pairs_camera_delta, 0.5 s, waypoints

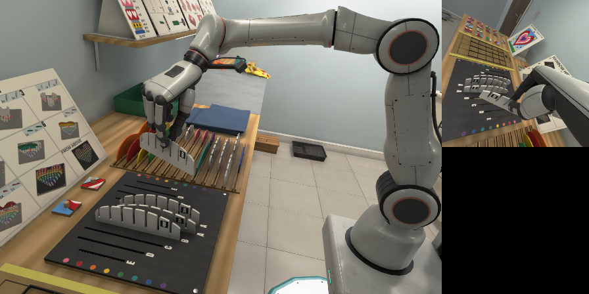R -134 -18 680, -18 90 40, -67 19 -72, 0, tips 22 57 176, 24 76 178, 9 64 89, -14 61 79, -31 59 72. Base. Camera 1302, 12 -88 -46

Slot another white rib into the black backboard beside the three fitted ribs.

position x=-12 y=+37 z=-47 rotation rx=+1.8 ry=-18.5 rz=-10.1 thumb thumb_x=+1 thumb_y=+13 thumb_z=-5 index index_x=+2 index_y=-15 index_z=-6 middle middle_x=+0 middle_y=+0 middle_z=+0 ring ring_x=+0 ring_y=+0 ring_z=+0 little little_x=+1 little_y=+0 little_z=+0 | base forward=+0 left=+0 turn_left=+0.0
